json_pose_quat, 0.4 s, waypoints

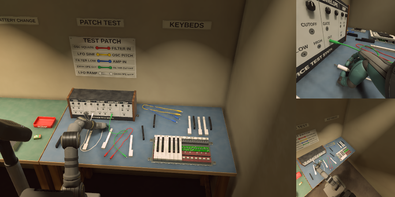R 615 -40 -1, 62 0 -79, 1 -100 0, 10, tips 14 23 90, 15 56 92, 6 36 62. Base. Camera -768 -441 1244, 81 6 -58, 7 -100 0
{"arm": {"position": [0.615, -0.040, -0.001], "rotation": [0.001, 0.945, 0.005, 0.327], "gripper": 0.010, "thumb": [0.014, 0.023, 0.090], "index": [0.015, 0.056, 0.092], "middle": [0.006, 0.036, 0.062]}, "base": [0.000, 0.000, 0.000]}

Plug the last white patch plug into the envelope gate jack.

{"arm": {"position": [0.615, -0.040, -0.002], "rotation": [-0.003, 0.946, 0.004, 0.326], "gripper": 0.011, "thumb": [0.013, 0.023, 0.090], "index": [0.014, 0.056, 0.092], "middle": [0.006, 0.037, 0.062]}}
